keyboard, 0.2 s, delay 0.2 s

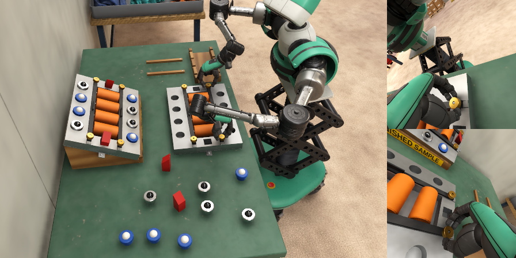R 68 1008 1336, -1 100 0, -99 -1 15, 25, tips 15 28 124, 25 68 126, 6 68 125, -10 42 56, -22 41 51. L 108 1006 997, -1 100 0, -85 0 -53, 23, tips 16 -29 124, 23 -67 125, 6 -67 125, -10 -41 57, -22 -42 51. Base. Camera 1061, 0 70 72, 100 0 0

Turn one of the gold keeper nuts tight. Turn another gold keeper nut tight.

R> d1 r1 s1 q5 L> d1 r1 s1 q23 x1
